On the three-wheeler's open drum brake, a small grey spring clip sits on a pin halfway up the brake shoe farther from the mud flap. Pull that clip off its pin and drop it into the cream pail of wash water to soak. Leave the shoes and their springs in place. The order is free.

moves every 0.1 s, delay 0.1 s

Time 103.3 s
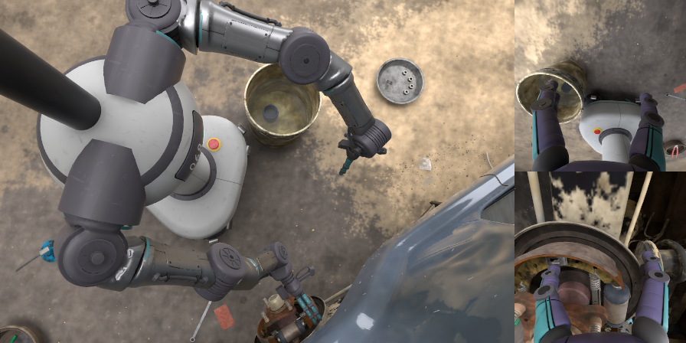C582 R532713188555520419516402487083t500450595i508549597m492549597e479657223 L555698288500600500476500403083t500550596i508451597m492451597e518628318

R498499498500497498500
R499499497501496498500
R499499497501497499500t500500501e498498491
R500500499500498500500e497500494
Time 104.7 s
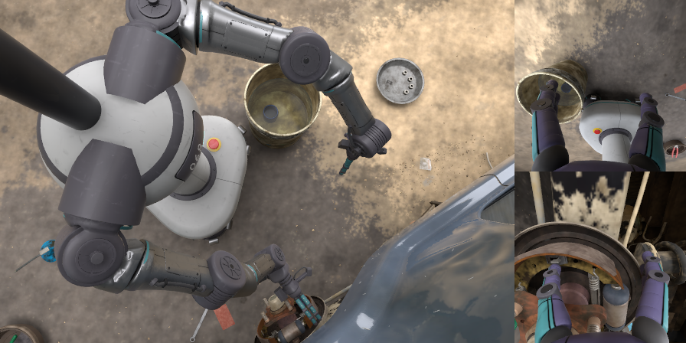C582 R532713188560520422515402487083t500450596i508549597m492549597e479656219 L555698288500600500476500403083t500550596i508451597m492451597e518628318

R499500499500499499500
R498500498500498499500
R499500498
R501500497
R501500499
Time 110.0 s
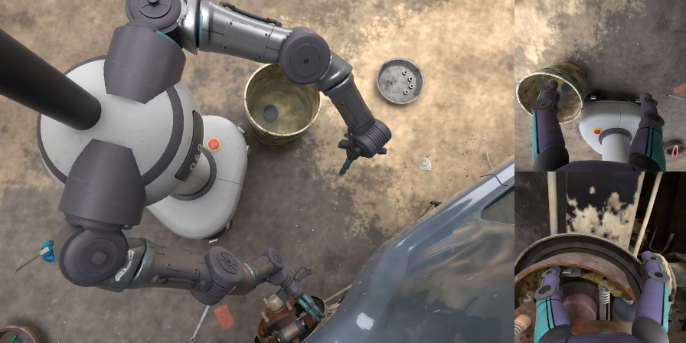C582 R534716189568523430517403485083t500450596i508549597m492549597e477658221 L555698288500600500476500403083t500550596i508451597m492451597e518628318

hold
R500500500500500501500
hold
hold
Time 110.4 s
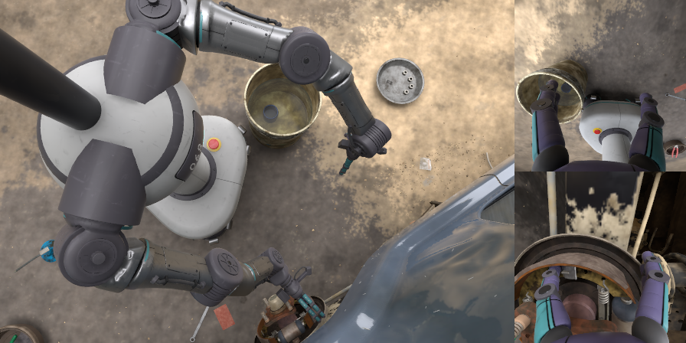C582 R534716189568523430517403485083t500450596i508549597m492549597e478658220 L555698288500600500476500403083t500550596i508451597m492451597e518628318

hold
hold
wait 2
R500501500
hold
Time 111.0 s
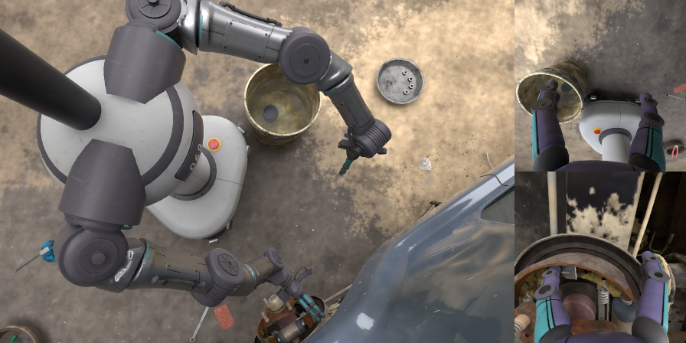C582 R534716189567523430518403485083t500450596i508549597m492549597e478658220 L555698288500600500476500403083t500550596i508451597m492451597e518628318

R499500501t500499500
hold
R500500500
hold
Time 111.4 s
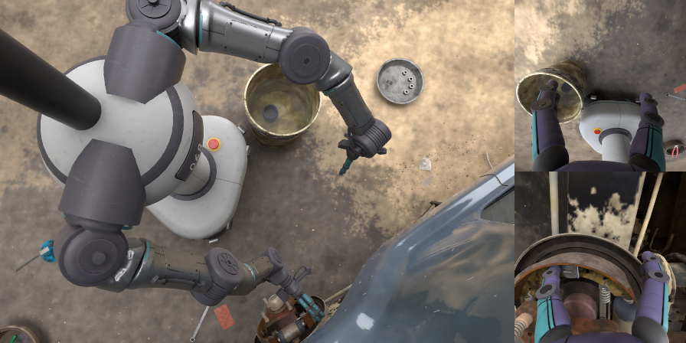C582 R534716189567523430518403485083t500449596i508549597m492549597e477658221 L555698288500600500476500403083t500550596i508451597m492451597e518628318

Rt500501500
hold
hold
hold
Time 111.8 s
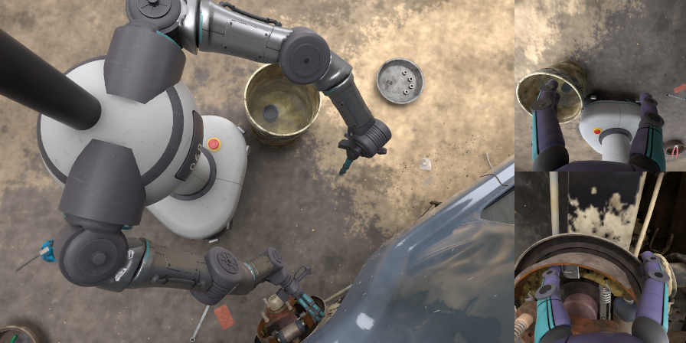C582 R534716189567523430518403485083t500450596i508549597m492549597e477658221 L555698288500600500476500403083t500550596i508451597m492451597e518628318

hold
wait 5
R499500501499500499500
hold
hold
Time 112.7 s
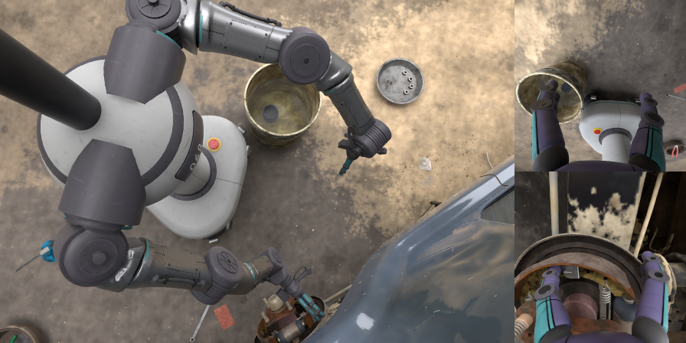C582 R534716189568523430517403485083t500450596i508549597m492549597e477659221 L555698288500600500476500403083t500550596i508451597m492451597e518628318

hold
hold
R499501500
hold
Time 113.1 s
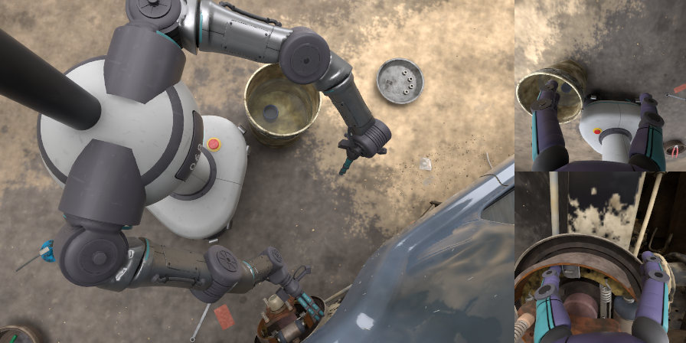C582 R534716189568522430517403486083t500450596i508549597m492549597e477659222 L555698288500600500476500403083t500550596i508451597m492451597e518628318

hold
R500500500
hold
hold
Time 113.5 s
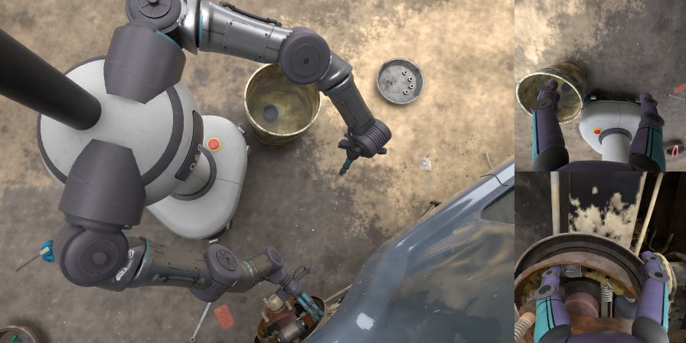C582 R534717189568522430517403486083t500450596i508549597m492549597e476659222 L555698288500600500476500403083t500550596i508451597m492451597e518628318

R500501501
hold
R499500500
hold
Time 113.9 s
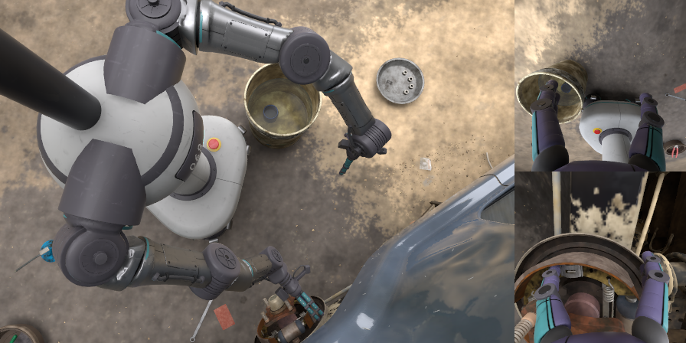C582 R534717190568522430517403486083t500450596i508549597m492549597e476660223 L555698288500600500476500403083t500550596i508451597m492451597e518628318

hold
hold
hold
hold
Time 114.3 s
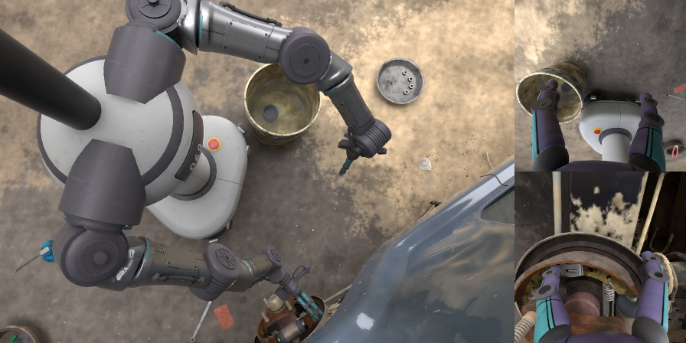C582 R534717190568522430517403486083t500450596i508549597m492549597e476660222 L555698288500600500476500403083t500550596i508451597m492451597e518628318

hold
hold
hold
hold
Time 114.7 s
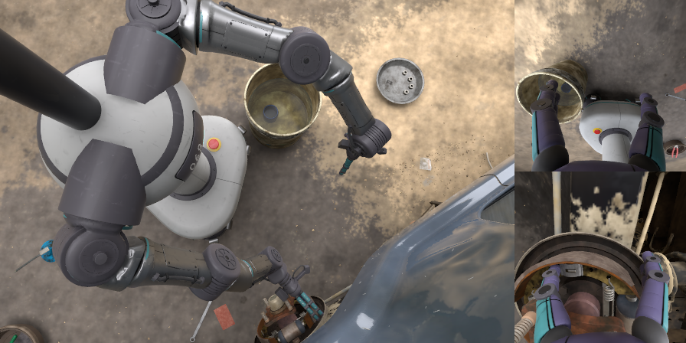C582 R534717190568522430517403486083t500450596i508549597m492549597e476660222 L555698288500600500476500403083t500550596i508451597m492451597e518628318

hold
hold
R500501500
R499501501
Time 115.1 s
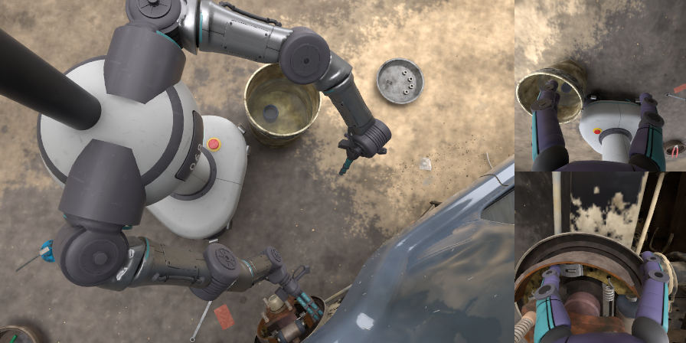C582 R534717190568522430517403486083t500450596i508549597m492549597e476660222 L555698288500600500476500403083t500550596i508451597m492451597e518628318

R498501502
R497500503
R495500506501501500500
R494498508501502501500
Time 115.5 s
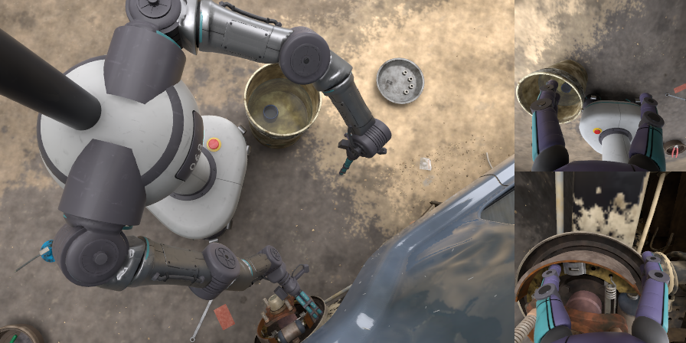C582 R533718190568522430517403486083t500450596i508549597m492549597e476660222 L555698288500600500476500403083t500550596i508451597m492451597e518628318

R493497510503504501500
R493497511505505500500
R493498508506505500500
R494499505506504500500
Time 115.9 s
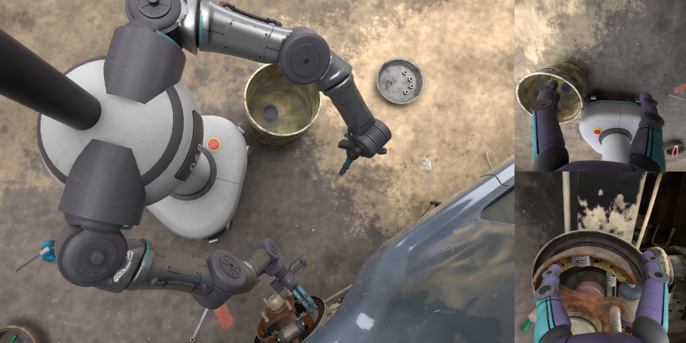C582 R530717195564526428517403480083t500450596i508549597m492549597e479656219 L555698288500600500476500403083t500550596i508451597m492451597e518628318

R498500503503502500500
R499500501
hold
hold
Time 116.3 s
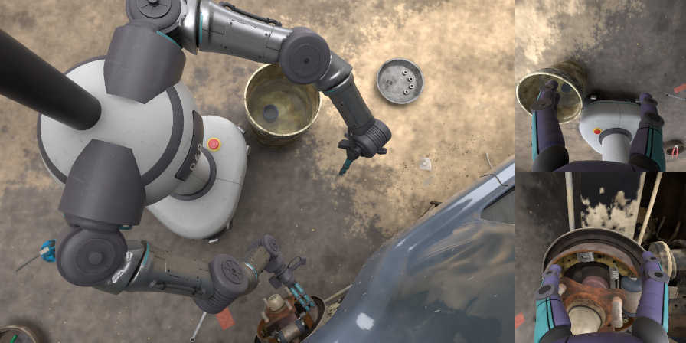C582 R529717196561530427516405475083t500450596i508549597m492549597e480654218 L555698288500600500476500403083t500550596i508451597m492451597e518628318

hold
hold
hold
hold
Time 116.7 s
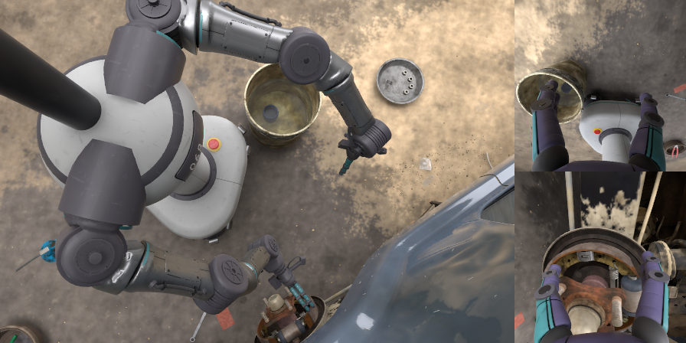C582 R529717196561530427516405475083t500450596i508549597m492549597e480654218 L555698288500600500476500403083t500550596i508451597m492451597e518628318

hold
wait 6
R500500501501501500500t500502501i500498500m500498500
R500500501502501500500t500506502i500496501m500496501
R500501501502501499500t500502500i500499500m500500499
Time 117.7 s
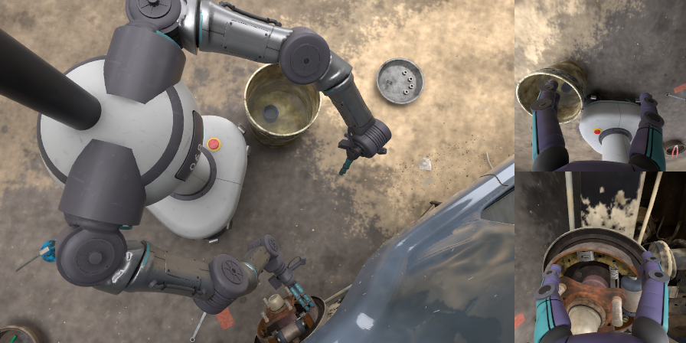C582 R528717196560530426516405474083t500451596i508548597m492548597e480654218 L555698288500600500476500403083t500550596i508451597m492451597e518628318

R499501501503502499500t500504499i500497499m500498499
R499501501503502499500i500496499m500497499
R499501501503501499500t500504500m500496500
R499502502503501499500t500504499i500495498m500495499
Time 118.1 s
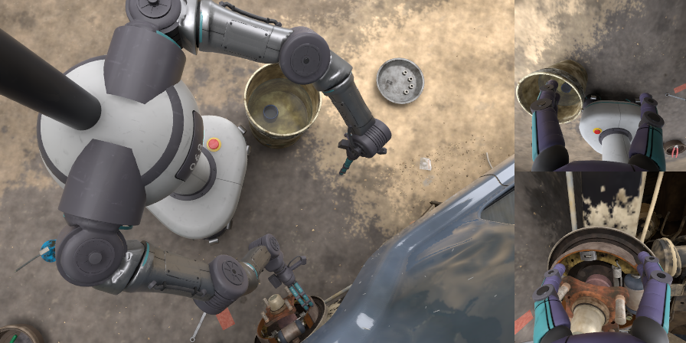C582 R528717196559533426514406470077t500456596i508544597m492545597e480654218 L555698288500600500476500403083t500550596i508451597m492451597e518628318

R499502502503502499500t500503498i500495496m500495497
R499502502504502499500t500503497i500494495m500495496
R499502501504502499500t500503497i500496495m500496495
R499502501504502498500t500505495i500496495m500496495
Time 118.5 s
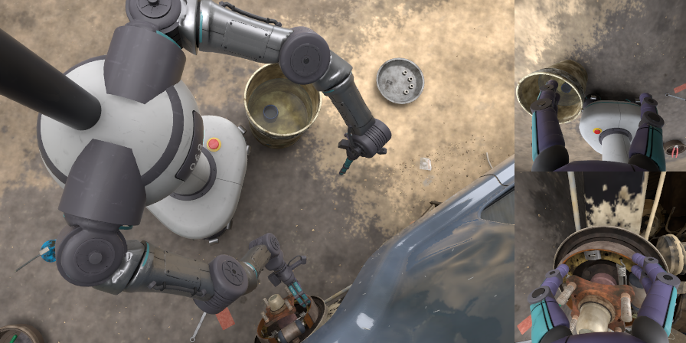C582 R528719197558535427512407465066t500460594i508537594m492538595e480654218 L555698288500600500476500403083t500550596i508451597m492451597e518628318

R499502501504502498500t500505495i500496495m500496495
R499502501504502499500t500504496i500495496m500496496
R500502501504503499500t500504495i500495496m500495496
R500502500504503498500t500502497i500496497m500495496
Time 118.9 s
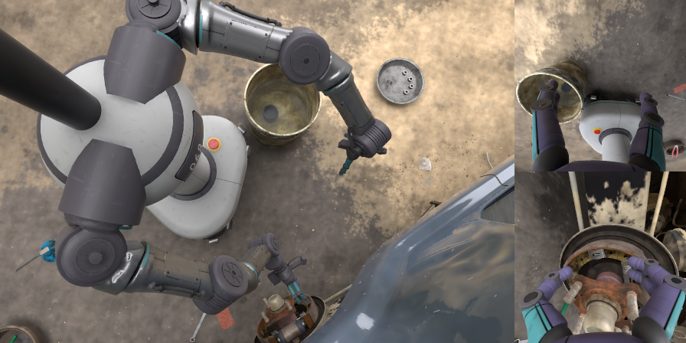C582 R528719198557538427509409460056t500465590i508532588m492533589e480654217 L555698288500600500476500403083t500550596i508451597m492451597e518628318

R500502500504502498500t500503496i500496498m500496497
R500502500504502499500i500496499m500496498
R500502500504502499500t500504499i500495500m500496500
R500503500505502498500t500507500i500495500m500495500
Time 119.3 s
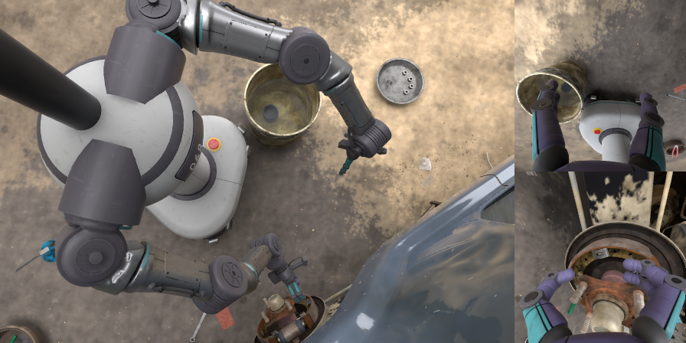C582 R528721198555542427505412453046t500469584i508526585m492527585e480654217 L555698288500600500476500403083t500550596i508451597m492451597e518628318

R500503499505503498500t500507500i500495500m500495500
R501503499504503498500i500495500m500495500
R501503499505502499500t500504500i500495500m500495500
R501503499505502499500t500505500i500496500m500495500
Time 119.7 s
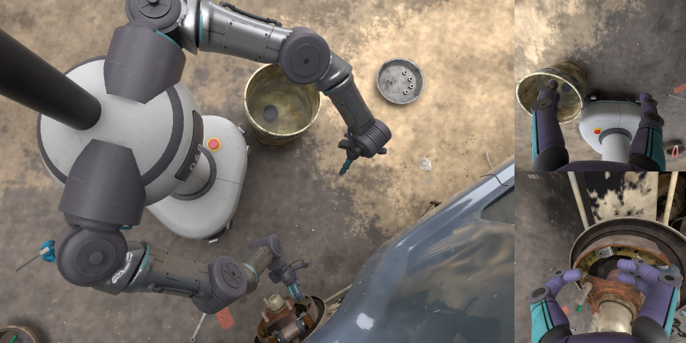C582 R528722197553545428500415447033t500476584i508521585m492522585e479655218 L555698288500600500476500403083t500550596i508451597m492451597e518628318

R501502498504503498500t500502500i500497500m500496500
R501501498503502499500t500503500
R502501497t500503500
R504501495t500500499i500499499m500499499
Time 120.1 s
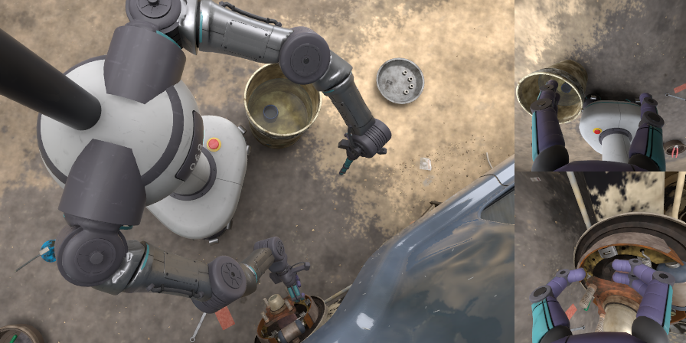C582 R528723197551549430497419442025t500480585i508516585m492517585e479655217 L555698288500600500476500403083t500550596i508451597m492451597e518628318

R504501493t500502498i500497499m500497499
R504501492t500502500i500500501m500499500
R504501493t500503500i500499500m500498500
R502500496t500501501i500501501m500501501
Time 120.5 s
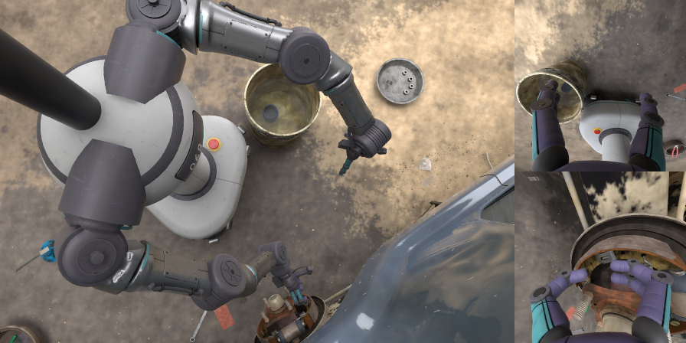C582 R530724194551549430497419441021t500482583i508515584m492515584e479656219 L555698288500600500476500403083t500550596i508451597m492451597e518628318

Ri500501500m500501500
hold
hold
R501500499t500498500i500502500m500502500
R501501498
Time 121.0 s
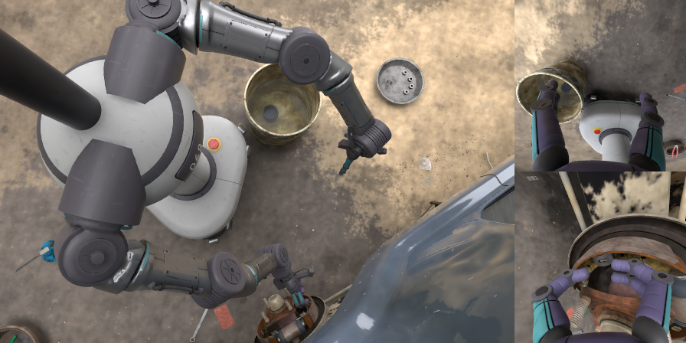C582 R530724193551549430497419441021t500483584i508516585m492516585e478656219 L555698288500600500476500403083t500550596i508451597m492451597e518628318

R501501498
R502500498
R502500498
R501500498
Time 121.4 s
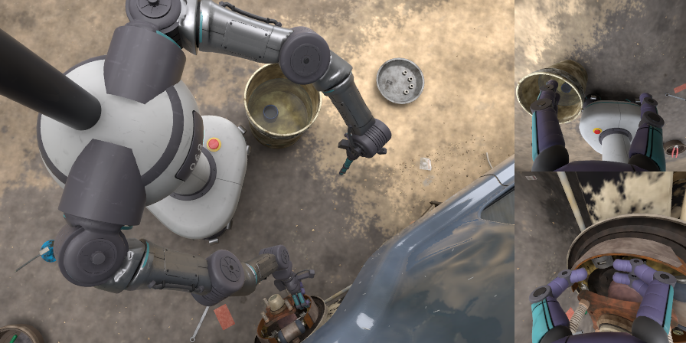C582 R531724192551549430497419441024t500482584i508518585m492517585e478657220 L555698288500600500476500403083t500550596i508451597m492451597e518628318

hold
hold
hold
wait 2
R500499499500499499500t500502500i500498500m500499500
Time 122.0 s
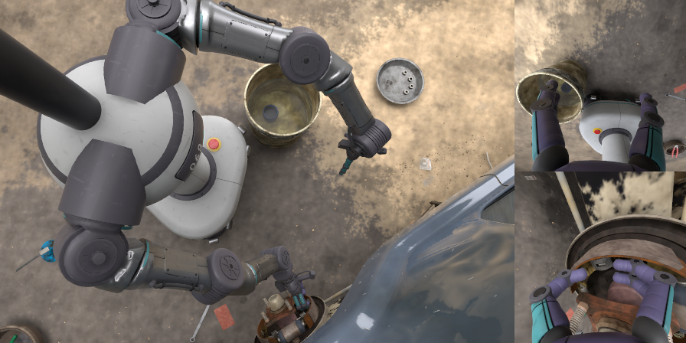C582 R531725191551549430497419441025t500482584i508518585m492517585e478657221 L555698288500600500476500403083t500550596i508451597m492451597e518628318

hold
R500499499
hold
hold
hold
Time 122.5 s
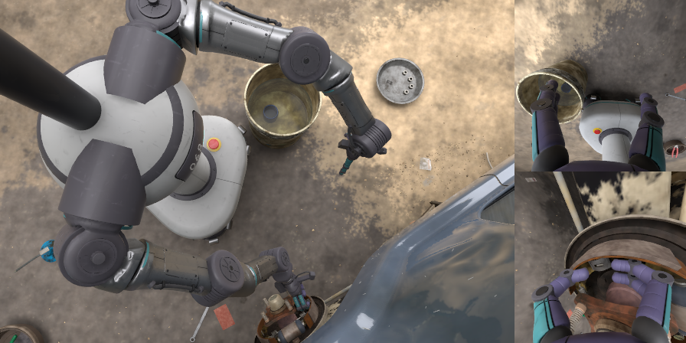C582 R531724191552549430497419441021t500483584i508516585m492516585e478657220 L555698288500600500476500403083t500550596i508451597m492451597e518628318

hold
R500501501t500497500i500503500m500502500
R500501502
hold
Rt500501500i500499500m500499500
Rm500499500
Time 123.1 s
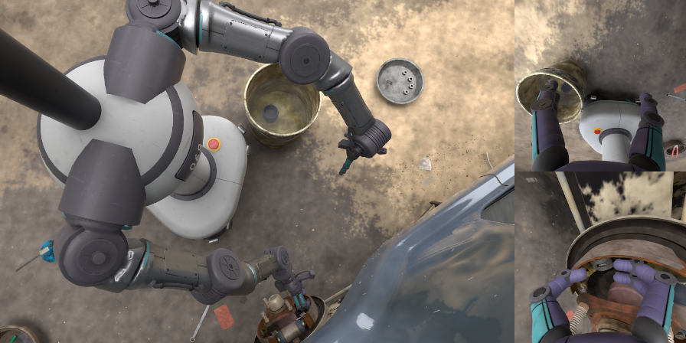C582 R531725191552549430497419441026t500481584i508518585m492518585e478658221 L555698288500600500476500403083t500550596i508451597m492451597e518628318

R500499499
hold
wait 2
R500500499
R501500499500499499500
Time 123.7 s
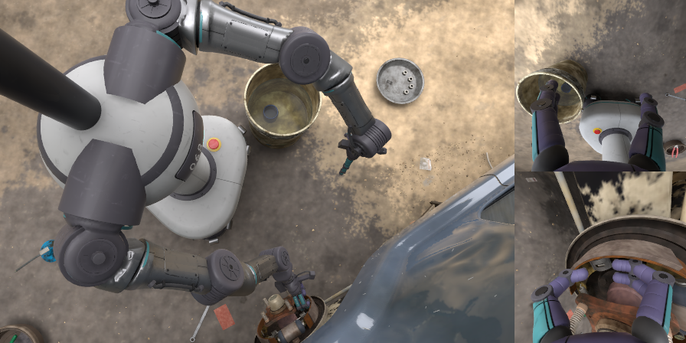C582 R532724191552549430497419441023t500482584i508517585m492517585e478657220 L555698288500600500476500403083t500550596i508451597m492451597e518628318

R501501499
hold
hold
hold
R500500499
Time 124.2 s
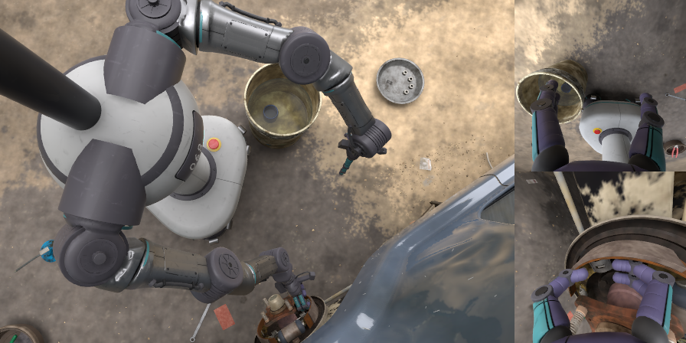C582 R532725191553548431497419441023t500482584i508517585m492517585e477658221 L555698288500600500476500403083t500550596i508451597m492451597e518628318

R501500499
hold
R500500499500499499500
R500500499
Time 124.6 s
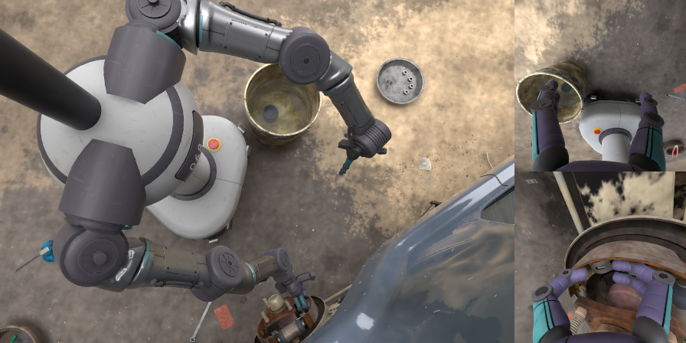C582 R532725191554548431497419441023t500482584i508517585m492517585e477659222 L555698288500600500476500403083t500550596i508451597m492451597e518628318

hold
R501500500
hold
R501500499
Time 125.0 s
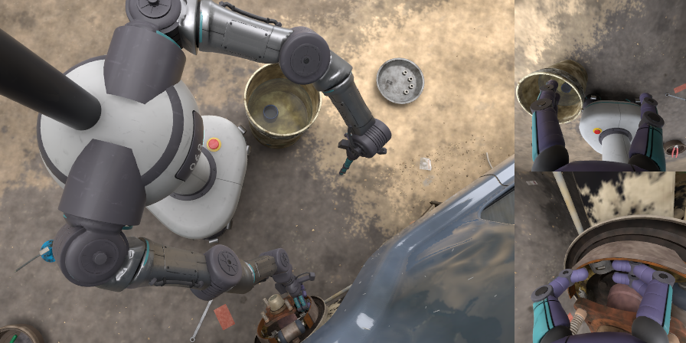C582 R532725190554548431497419441023t500482584i508517585m492517585e477659222 L555698288500600500476500403083t500550596i508451597m492451597e518628318

R500500499
hold
hold
hold
R500500499
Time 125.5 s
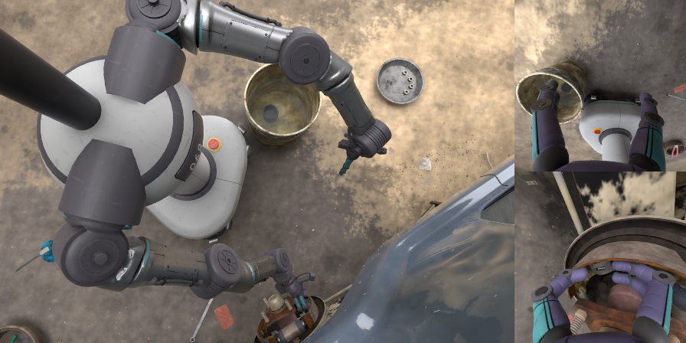C582 R532725190554548431497419441023t500482584i508517585m492516585e477659223 L555698288500600500476500403083t500550596i508451597m492451597e518628318

hold
hold
Rm500501501
R500501499
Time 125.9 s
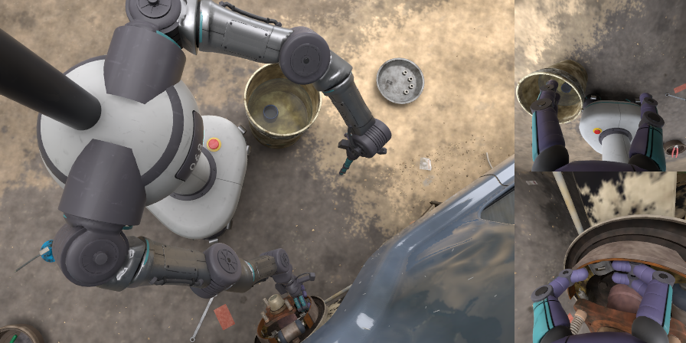C582 R532725190554548431497419441023t500482584i508517585m492516585e477660223 L555698288500600500476500403083t500550596i508451597m492451597e518628318

hold
Rm500502500
hold
Rm500501500
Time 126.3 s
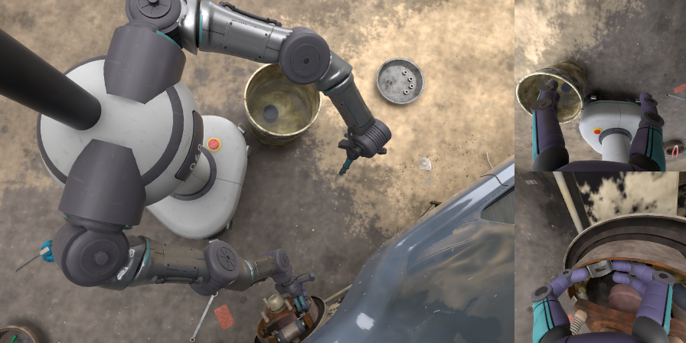C582 R532726190554548431497419441023t500483584i508517585m492517585e476660224 L555698288500600500476500403083t500550596i508451597m492451597e518628318

hold
hold
Rm500501500
hold
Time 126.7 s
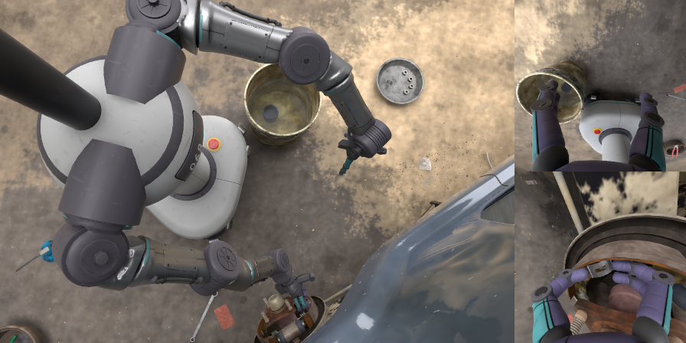C582 R532726190554548431497419441023t500483584i508517585m492517585e476660224 L555698288500600500476500403083t500550596i508451597m492451597e518628318

hold
hold
hold
hold
hold
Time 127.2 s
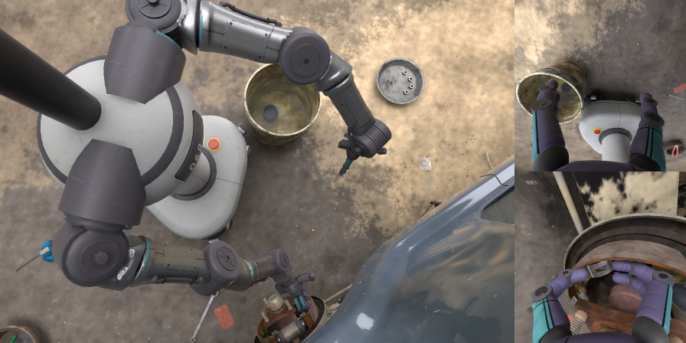C582 R532726190554548431497419441023t500483584i508517585m492517585e476660224 L555698288500600500476500403083t500550596i508451597m492451597e518628318

hold
hold
hold
hold
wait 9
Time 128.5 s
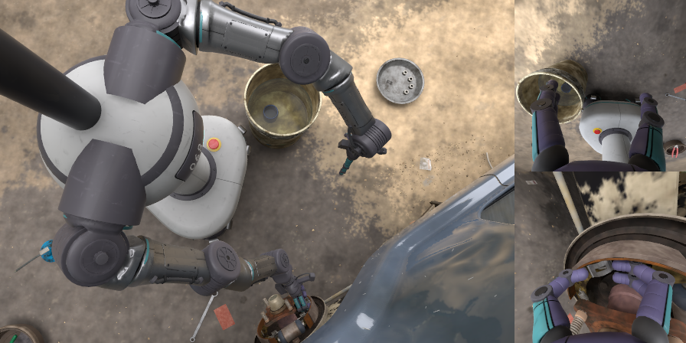C582 R532726190554548431497419441023t500483584i508517585m492517585e476660224 L555698288500600500476500403083t500550596i508451597m492451597e518628318

hold
hold
hold
hold
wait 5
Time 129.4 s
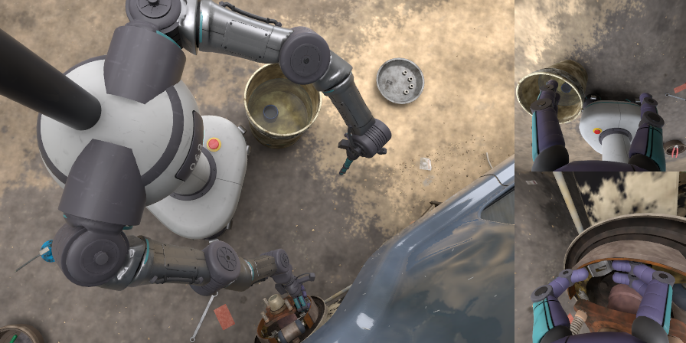C582 R532726190554548431497419441023t500483584i508517585m492517585e476660224 L555698288500600500476500403083t500550596i508451597m492451597e518628318

hold
hold
hold
hold
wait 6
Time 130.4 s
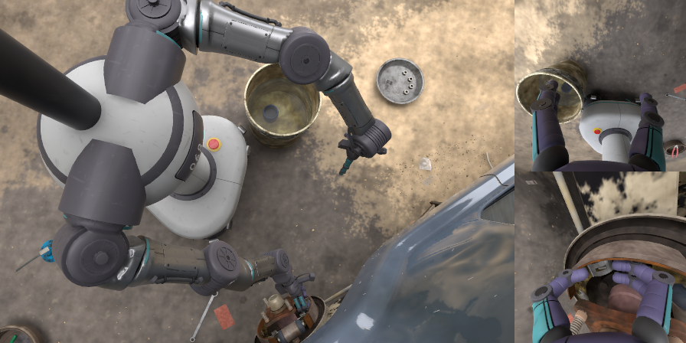C582 R532726190554548431497419441023t500483584i508517585m492517585e476660224 L555698288500600500476500403083t500550596i508451597m492451597e518628318

R501499500
hold
R500499500
hold
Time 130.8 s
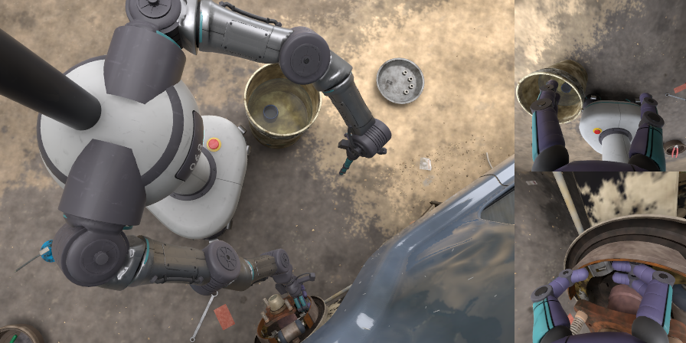C582 R532726190554548431496419441023t500483584i508517585m492517585e476661224 L555698288500600500476500403083t500550596i508451597m492451597e518628318

hold
Rm500502501
hold
hold
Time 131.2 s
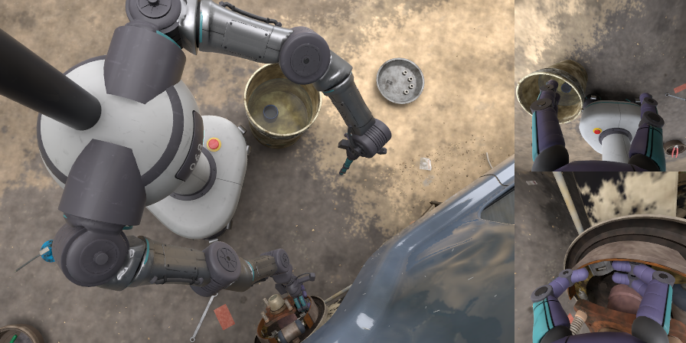C582 R532726190554548431497419441023t500483584i508517585m492517585e476660224 L555698288500600500476500403083t500550596i508451597m492451597e518628318

hold
hold
hold
Rm500502500
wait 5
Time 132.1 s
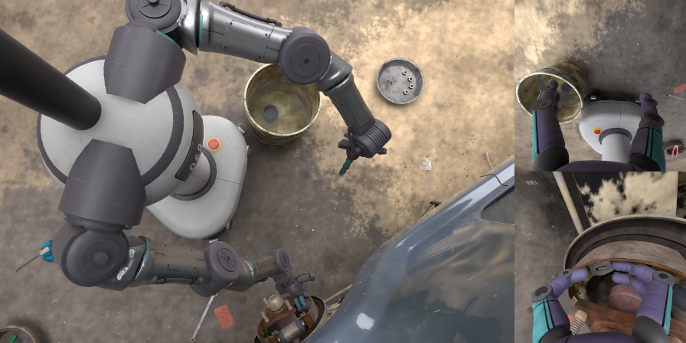C582 R532726190554548431497419441023t500483584i508517585m492517585e476660224 L555698288500600500476500403083t500550596i508451597m492451597e518628318

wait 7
Rm500503501
hold
Rm500503500
hold
hold
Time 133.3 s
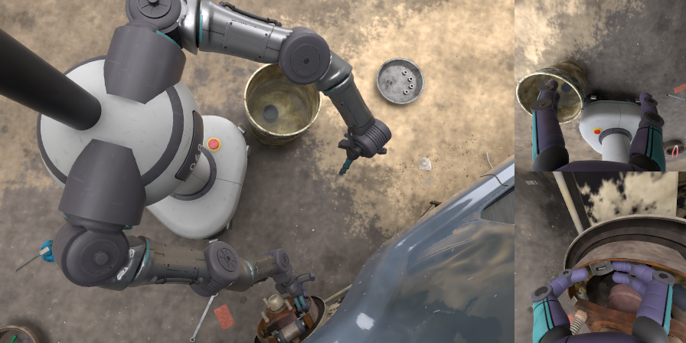C582 R532726190554548431497419441023t500483584i508517585m492517585e476660224 L555698288500600500476500403083t500550596i508451597m492451597e518628318

hold
R500500500
R500500500501500500500
Rm500503501
